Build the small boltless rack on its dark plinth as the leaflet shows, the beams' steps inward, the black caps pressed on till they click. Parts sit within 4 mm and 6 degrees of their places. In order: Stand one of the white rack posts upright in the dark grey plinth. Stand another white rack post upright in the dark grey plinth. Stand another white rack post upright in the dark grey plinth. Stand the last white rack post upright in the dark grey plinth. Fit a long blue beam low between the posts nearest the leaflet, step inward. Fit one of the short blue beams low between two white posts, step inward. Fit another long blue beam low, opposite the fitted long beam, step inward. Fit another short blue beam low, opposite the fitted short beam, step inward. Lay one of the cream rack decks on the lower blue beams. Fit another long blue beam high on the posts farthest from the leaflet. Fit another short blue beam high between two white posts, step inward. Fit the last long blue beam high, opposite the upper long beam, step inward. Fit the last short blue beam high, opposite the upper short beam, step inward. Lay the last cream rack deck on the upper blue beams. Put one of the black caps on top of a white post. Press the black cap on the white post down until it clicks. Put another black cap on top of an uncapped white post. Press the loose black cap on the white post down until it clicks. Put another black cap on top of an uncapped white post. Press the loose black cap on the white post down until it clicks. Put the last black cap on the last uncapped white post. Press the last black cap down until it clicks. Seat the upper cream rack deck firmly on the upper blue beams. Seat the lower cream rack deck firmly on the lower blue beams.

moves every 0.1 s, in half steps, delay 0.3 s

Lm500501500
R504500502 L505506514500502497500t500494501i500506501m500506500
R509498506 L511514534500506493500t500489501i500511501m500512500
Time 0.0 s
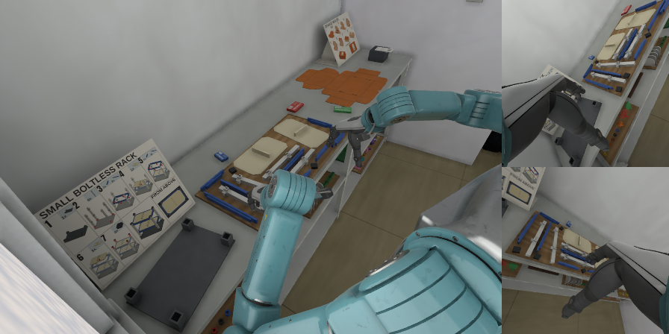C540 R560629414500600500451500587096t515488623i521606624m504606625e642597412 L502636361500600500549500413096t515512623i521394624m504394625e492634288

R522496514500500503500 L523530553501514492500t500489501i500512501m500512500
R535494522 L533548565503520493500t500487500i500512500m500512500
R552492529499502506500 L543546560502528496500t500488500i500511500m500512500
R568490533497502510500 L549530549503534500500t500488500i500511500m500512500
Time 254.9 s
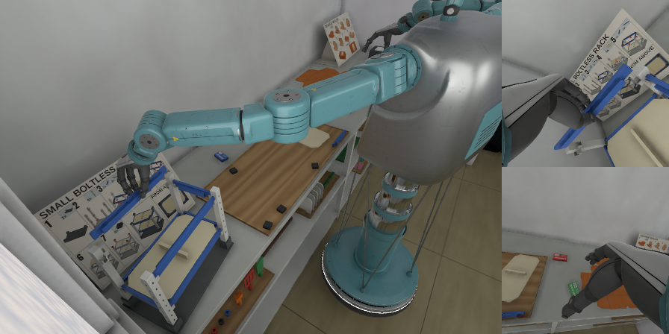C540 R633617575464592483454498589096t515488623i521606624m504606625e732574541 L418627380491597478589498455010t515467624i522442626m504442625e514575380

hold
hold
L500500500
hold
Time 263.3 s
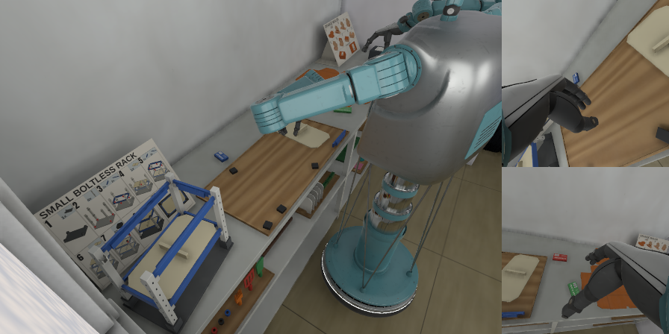C540 R633617575464592483454498589096t515488623i521606624m504606625e732574541 L535661492505597476584483449029t515475624i521431626m504431626e510605434

L589538557507502500500e559540573
L590538554508504501500
L590538554508504501500
L591538553510504500500
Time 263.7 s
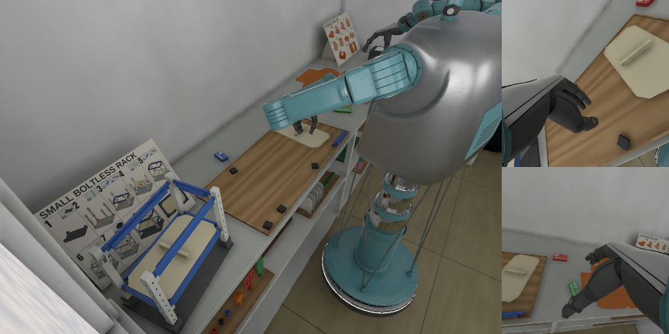C540 R633617575464592483454498589096t515488623i521606624m504606625e732574541 L553668504505598481583485447029t515475624i521431626m504431626e521614451

L591538553512504499500e575528550
L590538551513504501500e575522547
L586540549514504502500e579520542
L578538545514504502500
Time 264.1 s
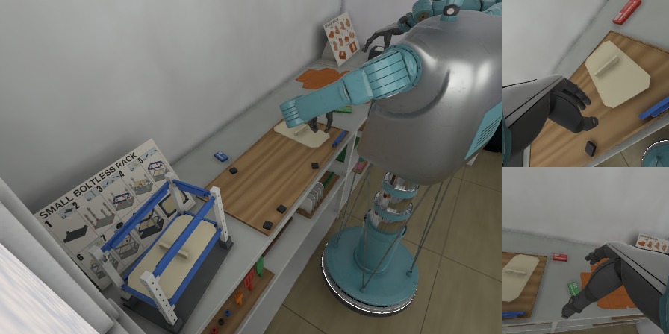C540 R633617575464592483454498589096t515488623i521606624m504606625e732574541 L575678517504599487582490444029t515475624i521431626m504431626e537621463

L567532539514504502500
L548526530511504502500e557526501
L531520520508502501500e545530490
L517512510e528522488
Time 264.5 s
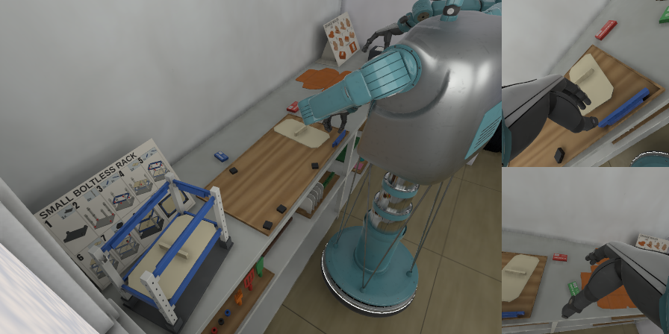C540 R633617575464592483454498589096t515488623i521606624m504606625e732574541 L591685527501600496581497441029t515475624i521431626m504431626e553625470

L508504504503500500500e516514491
L504502502
hold
L500500500
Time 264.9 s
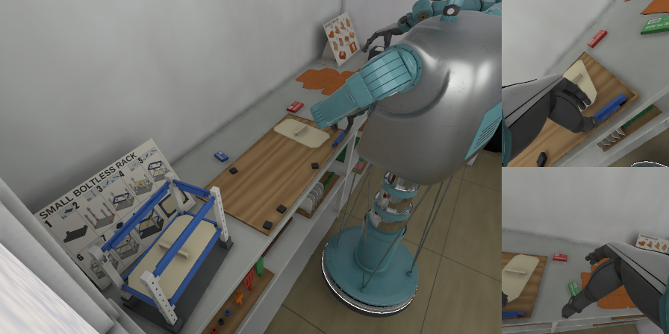C540 R633617574464592483454498589096t515488623i521606624m504606625e732574541 L595688530500600500580500440029t515475624i521431626m504431626e560630468

hold
hold
L497516500
L497532500e511514487
L497542500500502500500e519522482
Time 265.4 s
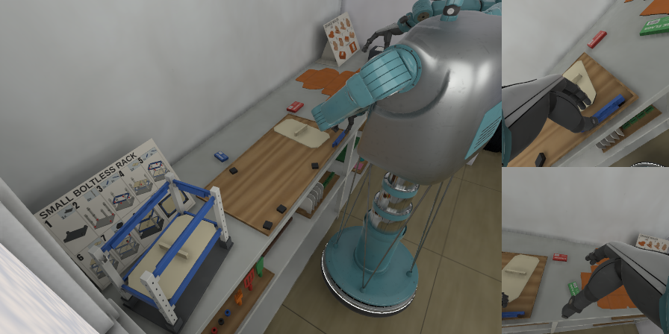C540 R633617574464592483454498589096t515488623i521606624m504606625e732574541 L596689530500600500580500440029t515475624i521431626m504431626e560630468

L500540500
L500532500
L500522500
L500512500
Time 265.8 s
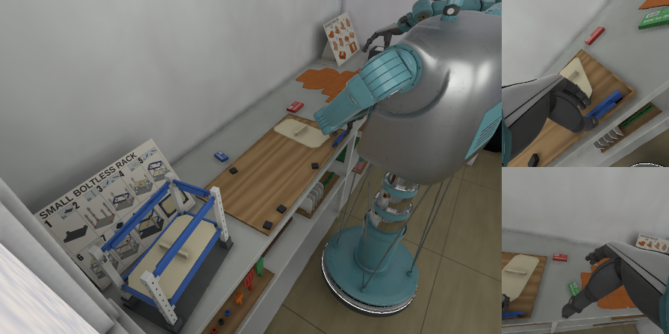C540 R633617574464592483454498589096t515488623i521606624m504606625e732574541 L595696530500600500580500439029t515475624i521431626m504431626e563633465

L500506500
hold
hold
hold
